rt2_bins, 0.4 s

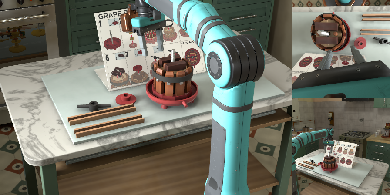R 571 -114 184, -25 -1 -97, -2 100 -1, 59. Camera -651 797 914, 69 -50 -52, -58 -81 1

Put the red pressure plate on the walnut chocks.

0 137 161 106 128 105 178 132
